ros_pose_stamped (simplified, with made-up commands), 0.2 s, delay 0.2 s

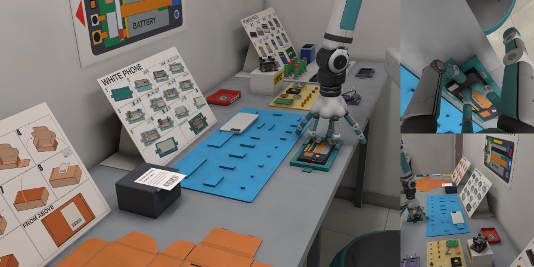R 358 122 17, 0 -2 -100, 34 94 -1, 19, tips 0 -18 131, 98 -32 141, 10 14 131, -10 14 131, -98 -32 141. Base. Camera 519 1361 576, 16 -90 -39, -99 -15 -6
pose: {position: {x: 0.3579, y: 0.1221, z: 0.0168}, orientation: {x: 0.172, y: 0.985, z: -0.008, w: 0.002}}
gripper: {position: 0.0191}
thumb: {thumb_x: 0.0000, thumb_y: -0.0178, thumb_z: 0.1313}
index: {index_x: 0.0977, index_y: -0.0316, index_z: 0.1408}
middle: {middle_x: 0.0100, middle_y: 0.0141, middle_z: 0.1314}
ring: {ring_x: -0.0100, ring_y: 0.0144, ring_z: 0.1313}
little: {little_x: -0.0976, little_y: -0.0316, little_z: 0.1410}
base: {forward: 0.0000, left: 0.0000, turn_left: 0.000}

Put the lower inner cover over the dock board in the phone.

pose: {position: {x: 0.3580, y: 0.1219, z: 0.0166}, orientation: {x: 0.172, y: 0.985, z: -0.008, w: 0.002}}
gripper: {position: 0.0339}
thumb: {thumb_x: 0.0000, thumb_y: -0.0254, thumb_z: 0.1323}
index: {index_x: 0.1111, index_y: -0.0362, index_z: 0.1309}
middle: {middle_x: 0.0152, middle_y: 0.0205, middle_z: 0.1322}
ring: {ring_x: -0.0150, ring_y: 0.0205, ring_z: 0.1323}
little: {little_x: -0.1110, little_y: -0.0362, little_z: 0.1306}
base: {forward: 0.0001, left: 0.0001, turn_left: 0.000}
